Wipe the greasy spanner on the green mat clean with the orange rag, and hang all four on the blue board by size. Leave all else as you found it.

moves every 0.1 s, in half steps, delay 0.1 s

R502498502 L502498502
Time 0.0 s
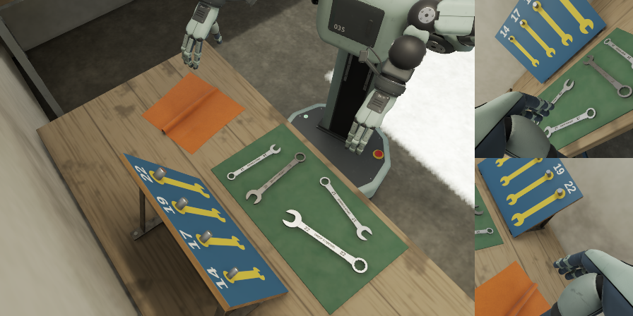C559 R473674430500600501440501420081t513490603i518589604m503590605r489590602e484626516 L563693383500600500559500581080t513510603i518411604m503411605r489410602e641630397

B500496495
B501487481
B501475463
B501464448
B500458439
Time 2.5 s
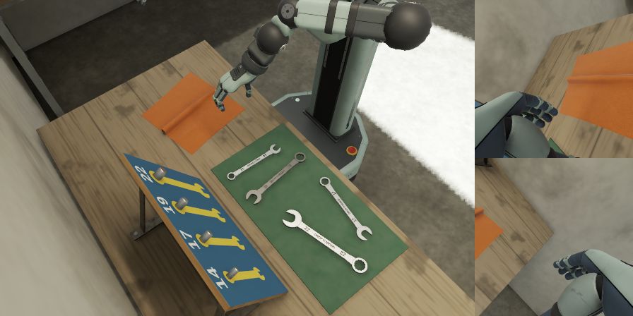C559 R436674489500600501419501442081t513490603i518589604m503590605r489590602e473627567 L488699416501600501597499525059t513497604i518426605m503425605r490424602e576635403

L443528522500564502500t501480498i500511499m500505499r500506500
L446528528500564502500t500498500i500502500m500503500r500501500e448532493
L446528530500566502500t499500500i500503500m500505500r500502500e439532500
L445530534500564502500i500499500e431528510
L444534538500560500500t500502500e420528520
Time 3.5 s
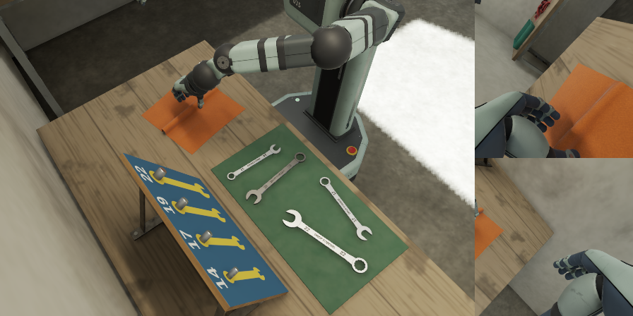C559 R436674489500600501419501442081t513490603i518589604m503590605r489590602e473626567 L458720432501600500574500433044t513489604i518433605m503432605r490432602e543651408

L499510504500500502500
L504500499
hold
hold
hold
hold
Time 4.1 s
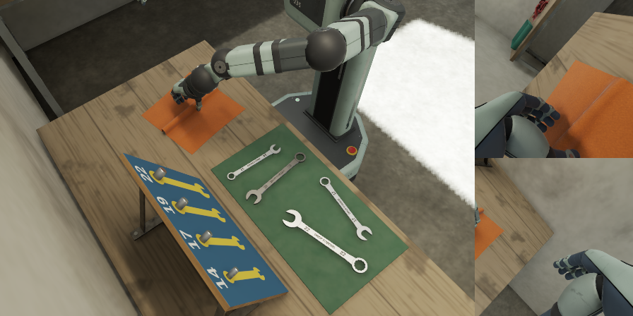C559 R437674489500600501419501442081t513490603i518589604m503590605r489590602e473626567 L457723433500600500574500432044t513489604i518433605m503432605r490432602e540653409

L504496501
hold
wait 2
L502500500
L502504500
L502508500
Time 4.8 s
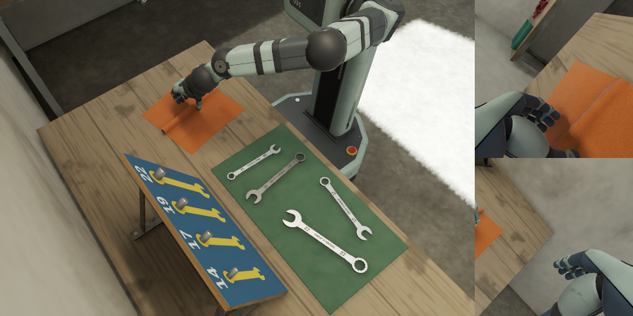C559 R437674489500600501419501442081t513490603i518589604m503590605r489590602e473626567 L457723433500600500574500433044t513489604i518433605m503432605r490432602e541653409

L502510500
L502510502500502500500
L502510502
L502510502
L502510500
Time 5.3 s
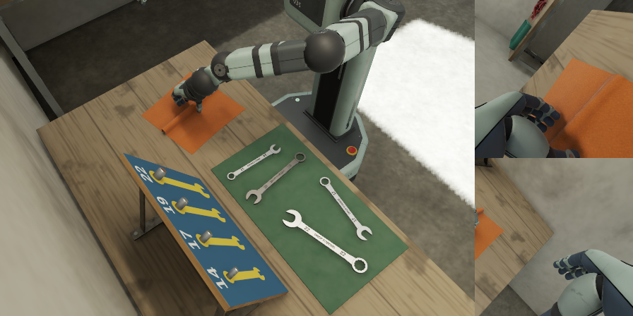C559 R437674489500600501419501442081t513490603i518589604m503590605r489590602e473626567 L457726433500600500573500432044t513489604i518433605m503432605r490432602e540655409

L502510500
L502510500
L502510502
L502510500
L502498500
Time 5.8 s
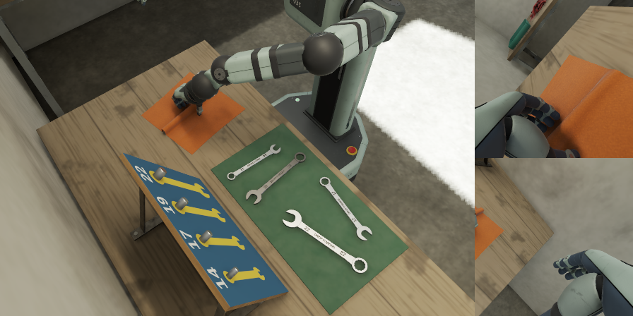C559 R437674489500600501419501442081t513490603i518589604m503590605r489590602e473626567 L457728433500600500573500432044t513489604i518433605m504433605r490432602e539656408

L504498499
hold
hold
hold
hold
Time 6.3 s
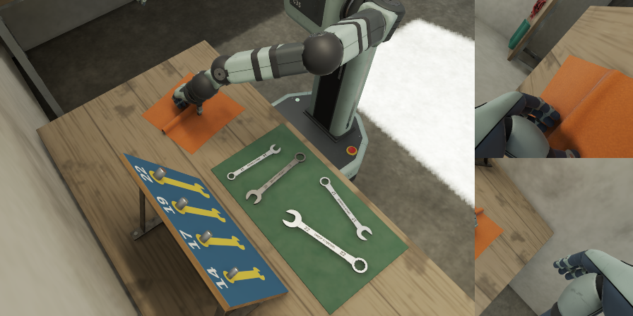C559 R436674489500600501419501442081t513490603i518589604m503590605r489590602e473627567 L457728433500600500573500432044t513489604i518433605m503433605r490432602e539656408

Lt500498500i500502500m500502500r500502500
L502500500t500495500i500505500m500505500r500505500
Lr500505500
Lt500495500i500505500m500505500r500505500
L502502502t500496500i500505500m500505500r500505500
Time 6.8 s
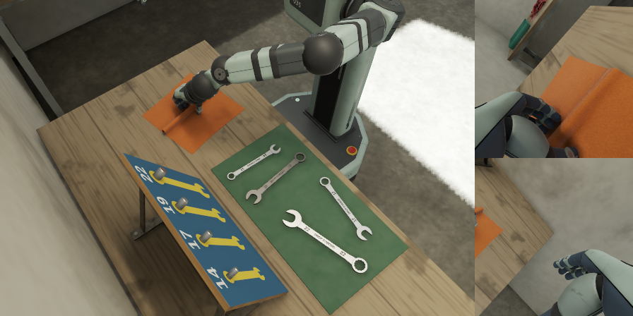C559 R437674489500600501419501442081t513490603i518589604m503590605r489590602e473626567 L457728433500600500573500432036t513485604i518437605m504437605r490436602e539656408

Lt500496500r500505500
Lt500496500i500505500m500504500r500505500
Lt500496500i500504500m500504500r500505500
Lt500496500i500504500m500504500r500505500
Lt500496500i500505500m500505500r500505500
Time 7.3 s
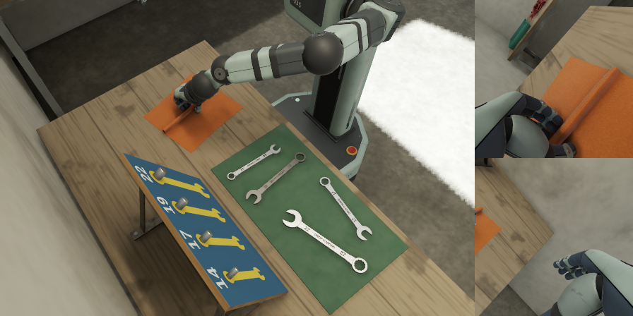C559 R437674489500600501419501442081t513490603i518589604m503590605r489590602e473626567 L457728433500600500573500432025t513481605i518443605m504443605r490444602e539656408

Lt500495500m500505500r500505500
Lt500495500i500505500m500505500r500505500
L504500499t500495500i500505500m500505500r500505500
Lt500495500i500505500m500505500r500505500
Lt500495500i500505500m500505500r500505500
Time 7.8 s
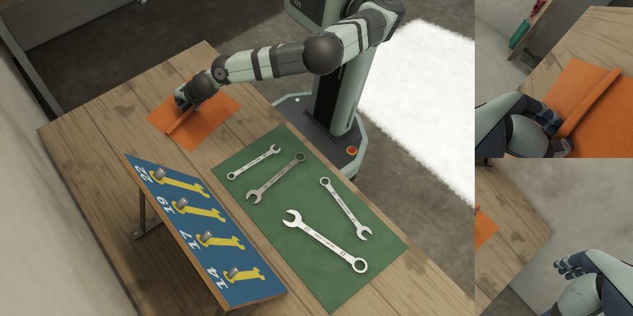C559 R437674489500600501419501442081t513490603i518589604m503590605r489590602e473626567 L457728433500600500573500432012t513475605i518450605m504451605r490452602e539656408

L502502500t500495500i500505500m500505500r500505500
Lt500494500i500505500m500505500r500506500
Lt500494500i500506500m500505500r500506500
Lt500494500i500506499m500505500
Lt500493499i500506498m500505499
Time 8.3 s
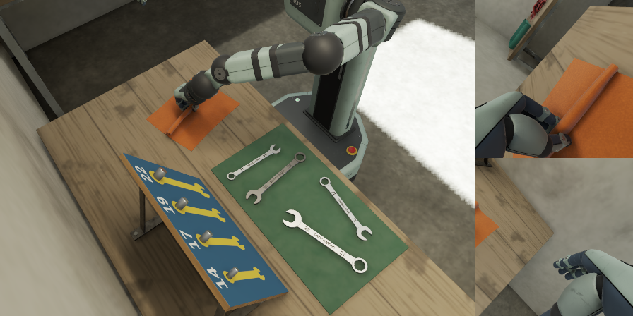C559 R437674489500600501419501442081t513490603i518589604m503590605r489590602e473626567 L457728433500600500573500432000t513469605i518456606m503457606r490460603e539656408

L502502500t500494499i500504499m500502499
L504502499t502476490i498514494m501507496
Lt505461477i497523488m501512493
Lt507454467i495529483m501515491
L502500500m501516490
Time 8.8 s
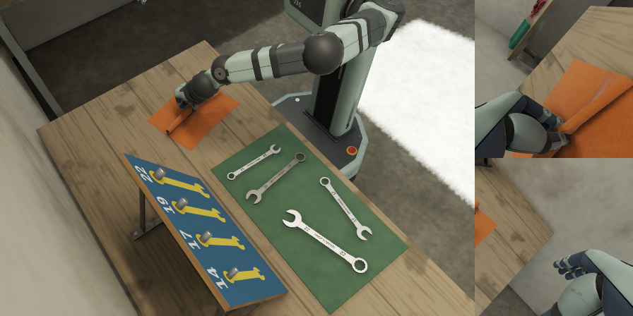C559 R437674489500600501419501442081t513490603i518589604m503590605r489590602e473626567 L457728433500600500573500432000t512467605i519457606m504458606r490461602e539656408

Li495529482
hold
hold
Lt509455468m502516491
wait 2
L504494499
L508468490
L513436481500498500500
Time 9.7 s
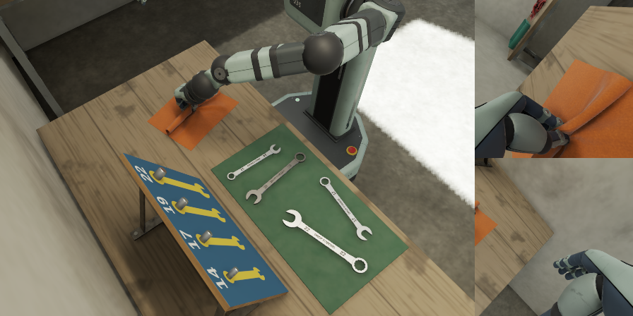C559 R437674489500600501419501442081t513490603i518589604m503590605r489590602e473626567 L457728433500600500573500432000t512467605i519458606m503458606r490461602e539656408

L520404472500494500500
L525388467500488500500
L531392458500478500500
L536404449500468500500
L540424438500462500500
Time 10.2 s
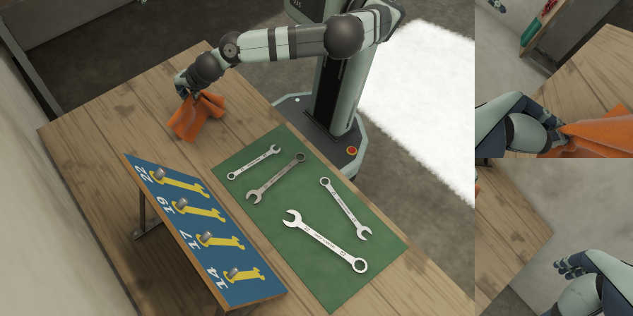C559 R437674489500600501419501442081t513490603i518589604m503590605r489590602e473626567 L462705425500600500579500439000t512466605i519458606m503458606r490461602e549643408

L545444431500458500500e558482482
L550466426500454500500
L552480424500452500500
L552490424500452500500
L550494426500452500500
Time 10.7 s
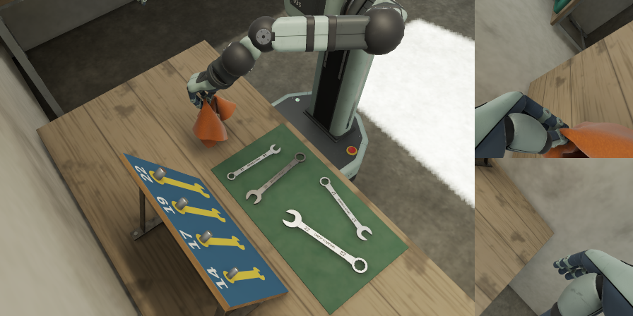C559 R437674489500600501419501442081t513490603i518589604m503590605r489590602e473626567 L474691407500600500597500475000t512466605i519458606m503458606r490461602e566637403

L552498424498452498500
L552498424498454498500
L553502422500454500500
L555504419500454500500
L559512417498458500500t508456468e532518488
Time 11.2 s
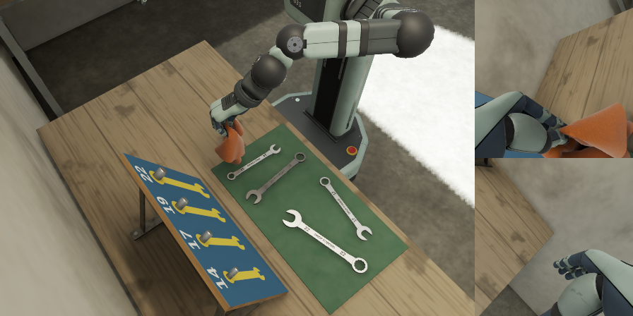C559 R437674489500600501419501442081t513490603i518589604m503590605r489590602e473626567 L487691386500600500598500518000t512465605i519458606m503458606r490461602e579638400

L564524422498464500500m502517490e536526484
L570554447500472498500e547536480
L571582477500482498500
L568602506498490500500
L559606524498496500500
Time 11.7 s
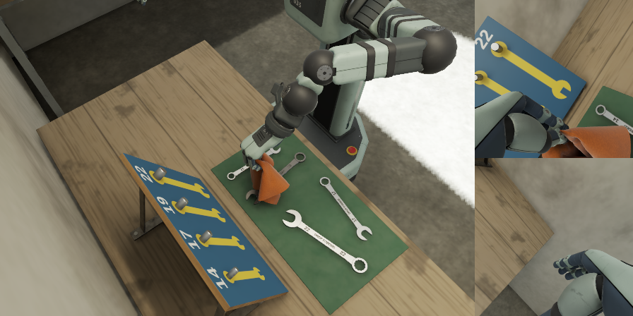C559 R437674489500600501419501442081t513490603i518589604m503590605r489590602e473626567 L504703370500600500589500546000t511465605i519459605m503458607r490461602e591646396

L547590526
L536570522
L520540513
hold
hold
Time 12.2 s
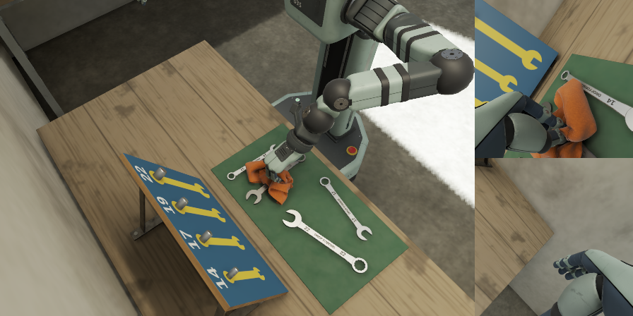C559 R437674489500600501419501442081t513490603i518589604m503590605r489590602e473626567 L515724375500600500588500548000t511465605i519459605m503458607r490461602e602657393

hold
hold
hold
L501498504
hold
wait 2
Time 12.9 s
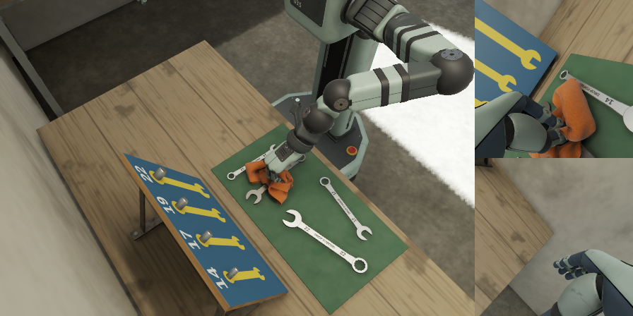C559 R437674489500600501419501442081t513490603i518589604m503590605r489590602e473626567 L515724375500600500588500548000t511465605i519459605m503458607r490461602e602657393

L512500510
L529502527500502500500
L546502543
L558504553
L558502553
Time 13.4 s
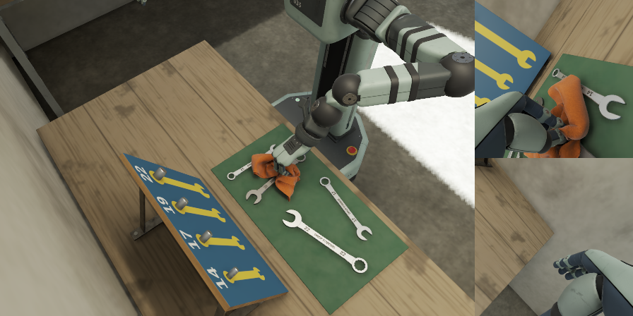C559 R437674489500600501419501442081t513490603i518589604m503590605r489590602e473626567 L521724381499600500588501547000t511465605i519459605m503458607r490461602e608660394

L553502550
Lt509456468
L493504493
L464504466
L449504454
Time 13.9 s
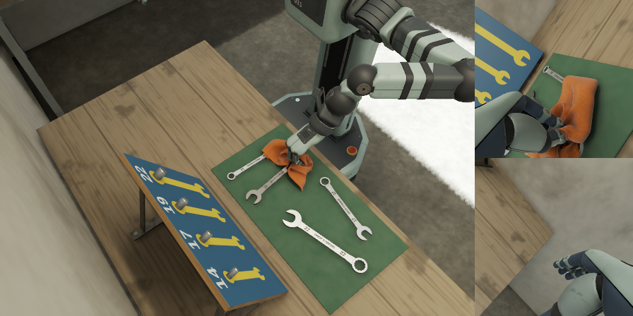C559 R437674489500600501419501442081t513490603i518589604m503590605r489590602e473626567 L528725387499600500588501547000t511465605i519459605m503458607r490461602e617667396

L442504449
L440502446
L439504444
L440504446
L445504451
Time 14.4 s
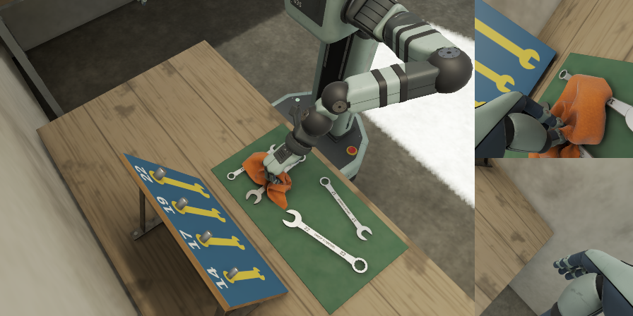C559 R437674489500600501419501442081t513490603i518589604m503590605r489590602e473626567 L512725373500600500588500547000t511465605i519459605m503458607r490461602e601656393

L452504456
L476504478
L510504508
L538502534
L553504548
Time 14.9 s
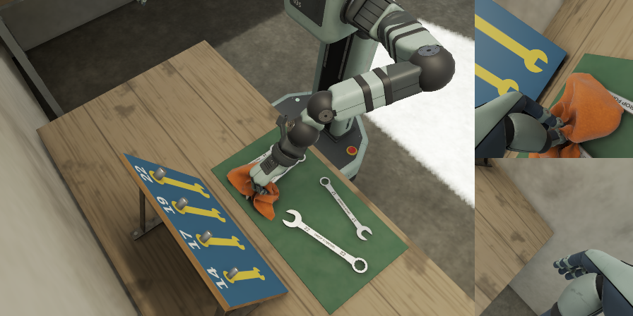C559 R436674489500600501419501442081t513490603i518589604m503590605r489590602e473626567 L507725368500600500588500547000t511465605i519459605m503458607r490461602e591653393

L560504552
L563504556
L563504556
L560504554
L556504551
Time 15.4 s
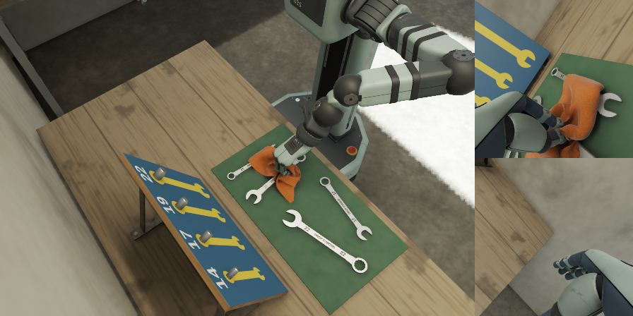C559 R437674489500600501419501442081t513490603i518589604m503590605r489590602e473626567 L522725382499600500588501547000t511465605i519459605m503458607r490461602e609659394

L551504546
L527506526
L493506493
L466506467
L451506454
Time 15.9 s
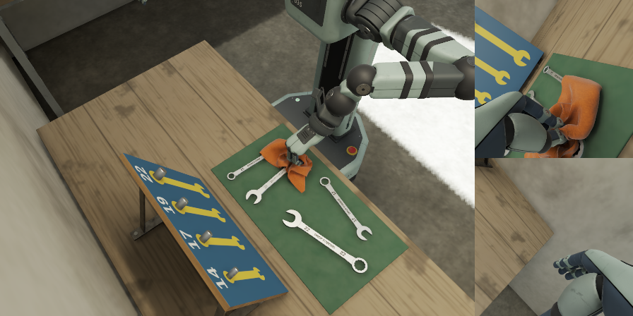C559 R437674489500600501419501442081t513490603i518589604m503590605r489590602e473626567 L527725387499600500588501547000t511465605i519459605m503458607r490461602e617666396

L444504449
L440504446
L440504446
L442504445
L447504450
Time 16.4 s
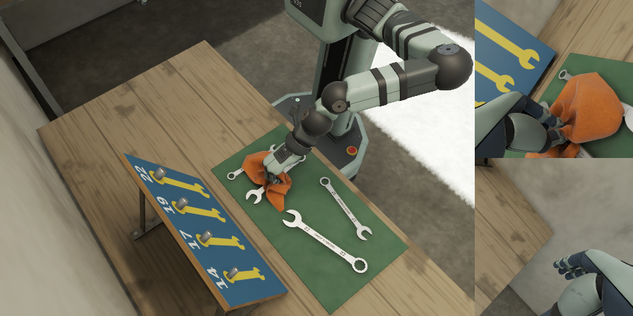C559 R437674489500600501419501442081t513490603i518589604m503590605r489590602e473626567 L512725373500600500588500547000t511465605i519459605m503458607r490461602e600654394

L452504456
L464504470
L483504485
hold
hold
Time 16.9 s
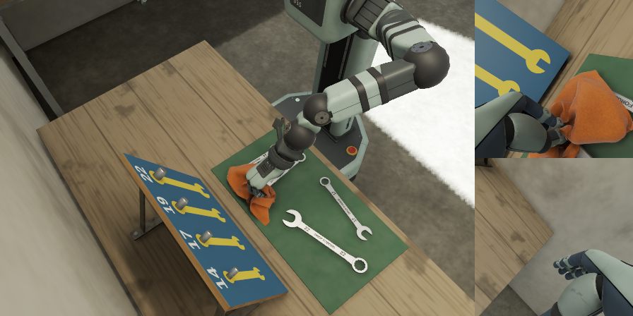C559 R437674489500600501419501442081t513490603i518589604m503590605r489590602e473626567 L504725365500600500588500547000t511465605i519459605m503458607r490461602e588652393

hold
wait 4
L494470511
L483436521
L472402535500506500500
L467388546500514500500
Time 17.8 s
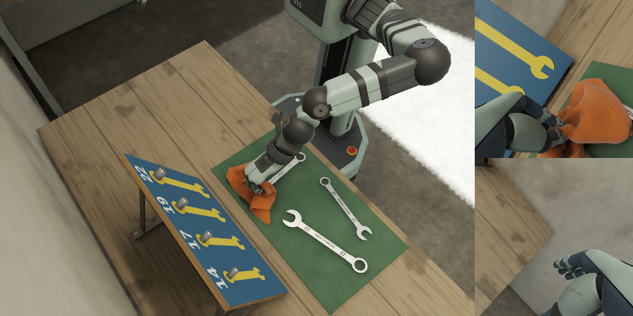C559 R437674488500600501419501442081t513490603i518589604m503590605r489590602e473626567 L502719367500600500588500547000t511465605i519459605m503458607r490461602e588648394

L461392558500524500500
L453412567500530500500
L446438574500538500500
L443460579500542502500
L443478581500544502500e455494508
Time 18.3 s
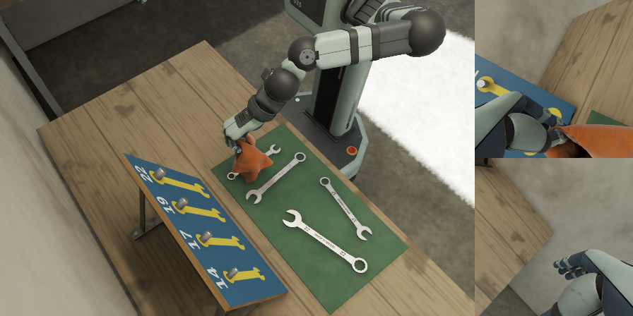C559 R437674489500600501419501442081t513490603i518589604m503590605r489590602e473626567 L491695382500600500597500525000t511465605i519459605m503457607r490461602e581636401

L445490581500546500500
L445494581500548500500
L445496581500548502500
L443498581500548502500
L443500581500548500500
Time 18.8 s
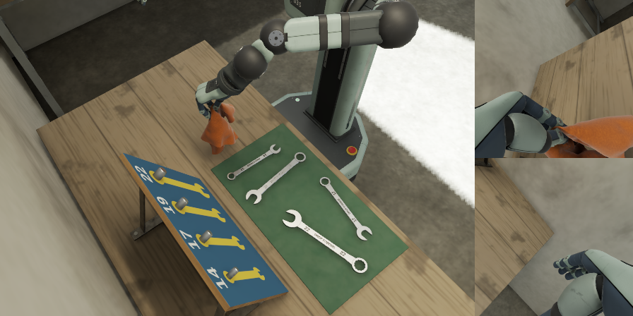C559 R437674489500600501419501442081t513490603i518589604m503590605r489590602e473626567 L476692403500600499599500483000t511464604i519459605m503457607r490461602e569634405

L443502583500546500500
L442504585502544502500
L441506590502540502500
L442514589500536500500
L463548565500528500500
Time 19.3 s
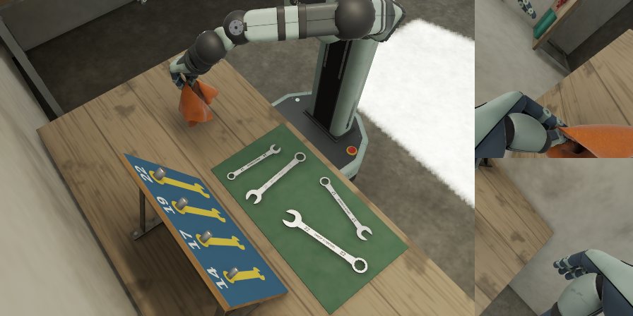C559 R437674489500600501419501442081t513490603i518589604m503590605r489590602e473626567 L460693426500600500583500444000t510464604i518460605m503456607r490461602e549636413

L488586537500520502500e464548494
L522608496500510502500e494554465
L543612466
L546596460
L536576471
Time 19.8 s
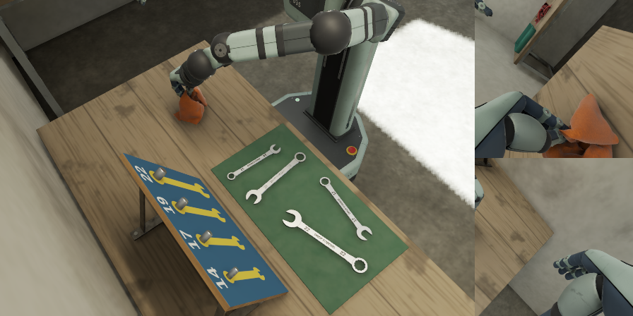C559 R436674489500600501419501442081t513490603i518589604m503590605r489590602e473626567 L458714432500600500573500432000t510463604i518460605m503456608r490461602e543646410

L520540486
L508514497
hold
hold
hold
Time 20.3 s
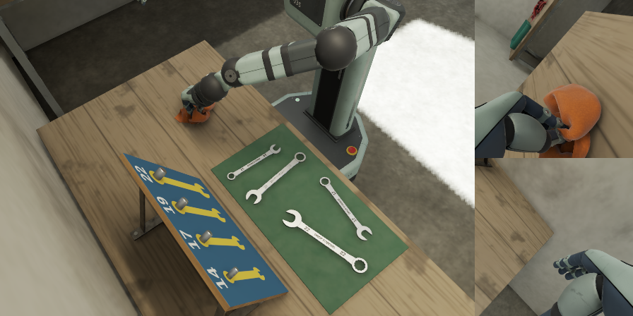C559 R437674489500600501419501442081t513490603i518589604m503590605r489590602e473626567 L463725428500600500573500432000t510463604i518460605m503456608r490461602e545650406

hold
L504498499
hold
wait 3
Lt509459471i496521488m502518490
Lt505474487i498507497m502516487r501503498
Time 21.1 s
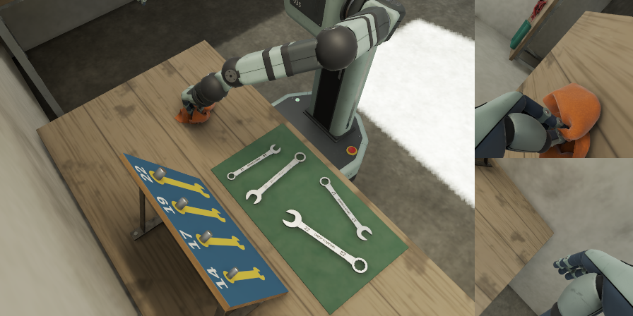C559 R437674489500600501419501442081t513490603i518589604m503590605r489590602e473626567 L463725428500600500573500432000t510463604i518460605m503456608r490461602e545650406

Lt502505502i498481504m503518472r503510485
Lt503530503i497460501m503512460r503511467
Lt503539501i498458498m502508461r501503461
Lt498537497i496470496r499495472
Lt499523496i497483496
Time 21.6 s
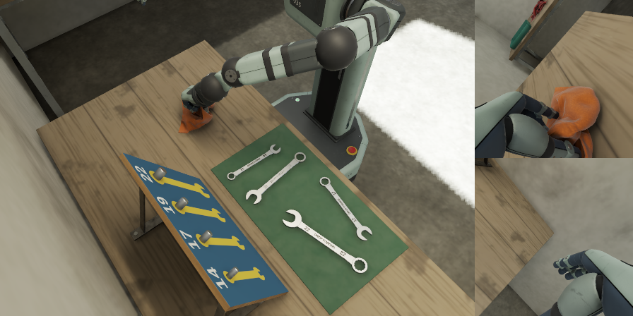C559 R437674489500600501419501442081t513490603i518589604m503590605r489590602e473626567 L463725428500600500573500432035t514493607i516423607m505467568r493472564e545650406

Lt499512497m500498498
L502498500m500498498r500498498
Lm500498498
hold
Li500501500
L504482499t500497501i500504501
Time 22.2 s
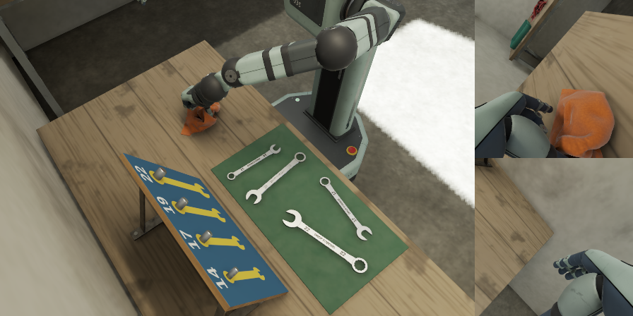C559 R437674489500600501419501442081t513490603i518589604m503590605r489590602e473626567 L463725428500600500573500432059t513510603i513412604m505463563r492466556e545650406

L508456497t500493501i500507499
L521430482t500491498i500507494
L540416463t500490493i500509490
L560428439500502498500t500490488i500508487
L580454421498504498500t500490488i500509491
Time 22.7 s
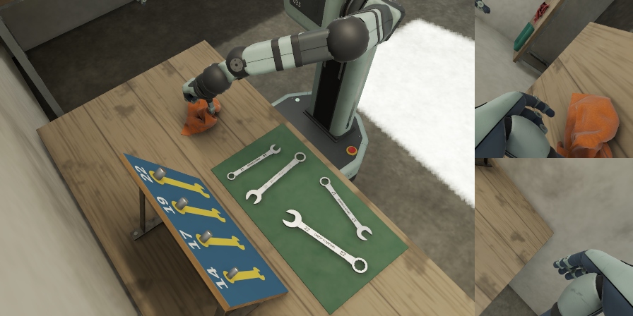C559 R436674489500600501419501442081t513490603i518589604m503590605r489590602e473626567 L467712424500600500573500432043t513500602i513425600m505463563r492466556e552643406

L588480412497504496500t500490492i500509495e569492476
L590498409497504496500t501489497i501509499
L590512409497504496500t501491499i501505500
L590520411495506497500t500496500i500504500
L588530413495506495500
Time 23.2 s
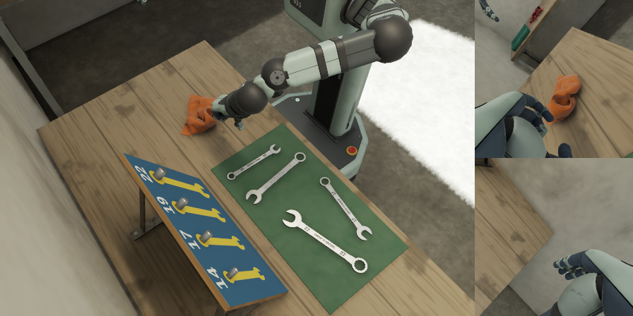C559 R437674489500600501419501442081t513490603i518589604m503590605r489590602e473626567 L489707401502600498571497430020t514484591i514439591m505463563r492466556e570640400

L586538414497504494500i500501500
L581546419497504496500t500499500
L576554426t500501499i500502499
L561558443498502498500t501496498i501506498m500500498r500500498
L539554465t501499500i500499500m500500499r500500499
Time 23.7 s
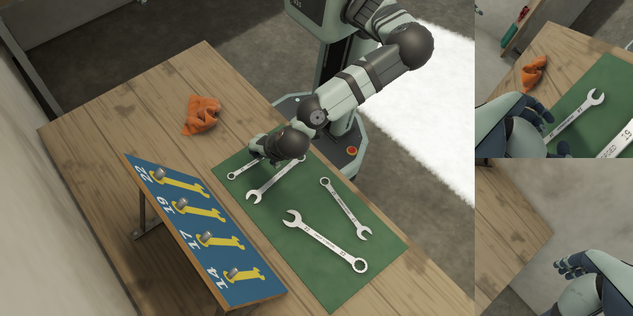C559 R437674489500600501419501442081t513490603i518589604m503590605r489590602e473626567 L511718379504600496568494427017t513482591i514441591m505463563r492466556e579644397

L518538485
L506516497t500501501m500500501r500500501
hold
hold
hold
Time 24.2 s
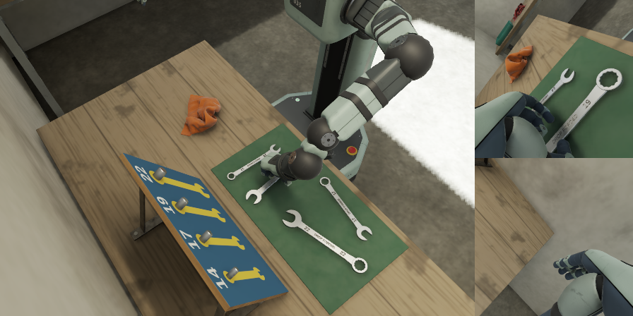C559 R437674489500600501419501442081t513490603i518589604m503590605r489590602e473626567 L516727373504600495568494427017t514481591i514440591m505463562r492466555e579647395

hold
hold
L499498504
hold
hold
hold
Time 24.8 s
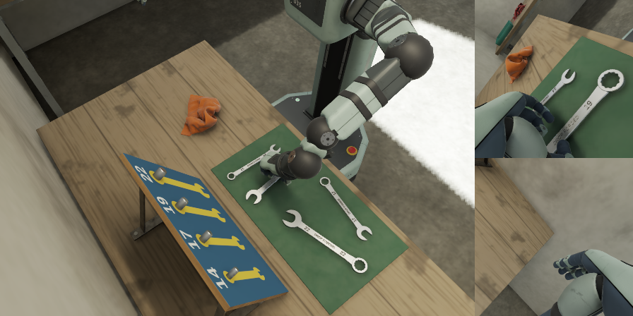C559 R437674489500600501419501442081t513490603i518589604m503590605r489590602e473626567 L516727374504600495568493427017t514481591i514440591m505463562r492466555e579647395

L502508502
L502516500
L502518500
L500514500
L500510502
L502508502
